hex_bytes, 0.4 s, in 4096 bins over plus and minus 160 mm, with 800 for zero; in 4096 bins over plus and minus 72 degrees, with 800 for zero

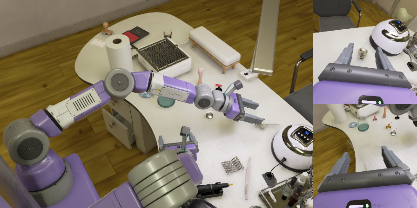R 23 829 610, -9 47 88, 100 0 10, 91. L 325 862 740, 91 42 -2, -2 0 -100, 63. Camera 939, -4 73 68, 100 5 0

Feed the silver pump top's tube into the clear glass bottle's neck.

7938038398008008000837977FE830800800800546
